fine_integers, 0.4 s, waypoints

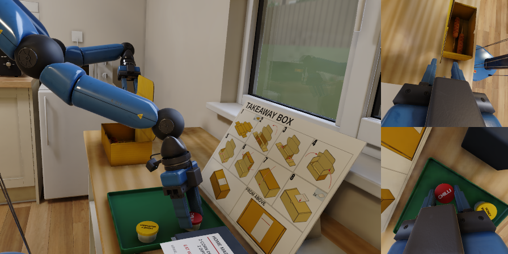R 629 -515 29, 22 -26 -94, -75 -66 0, 46. L 624 229 196, -1 -64 -77, -100 -2 2, 39. Base. Camera 373 -1097 417, 37 89 -26, 93 -36 7
62868,-51544,2873,26899,-12252,4765,4643,62401,22943,19637,18375,-17874,6442,3873,0,0,0

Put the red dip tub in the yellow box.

62843,-51569,6917,26910,-12244,4760,4184,62403,22941,19635,18375,-17874,6440,3873,-14,-2,0
